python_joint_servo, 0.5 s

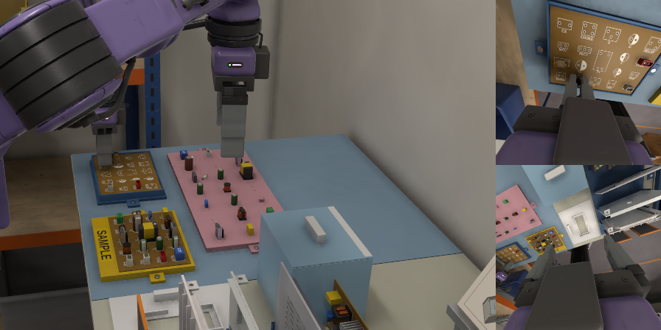R joints 154 54 49 114 90 112 -153, 413 -240 1115, 0 0 -100, -28 -96 0, 94. L joints 150 11 -9 136 -16 -15 5, 341 301 839, 0 0 -100, -10 -100 0, 11. Torso joints 722. Base. Camera 106 -1045 1484, 35 83 -44, 93 -36 4
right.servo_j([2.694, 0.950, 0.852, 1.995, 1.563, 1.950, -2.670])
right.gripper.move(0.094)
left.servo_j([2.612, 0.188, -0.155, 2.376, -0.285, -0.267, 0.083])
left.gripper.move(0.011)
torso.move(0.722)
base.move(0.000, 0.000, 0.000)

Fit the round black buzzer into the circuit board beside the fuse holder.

left.servo_j([2.580, 0.187, -0.153, 2.364, -0.292, -0.243, 0.078])
left.gripper.move(0.007)
